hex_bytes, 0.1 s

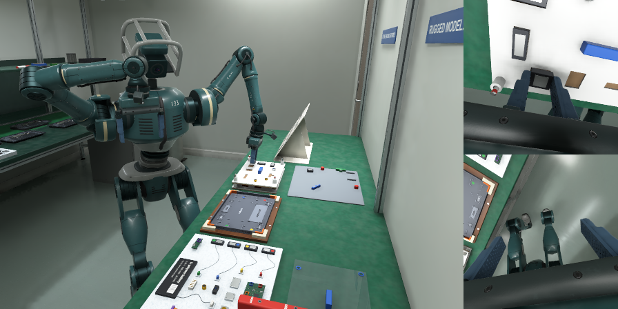R -278 271 978, 0 100 0, -88 0 -47, 110. L 111 546 1537, -10 99 3, -30 0 -95, 30. Base. Camera 616, 0 32 95, 100 0 0

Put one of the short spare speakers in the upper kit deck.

8008008008008008000007F18018417FE7F57DFFF2800800800
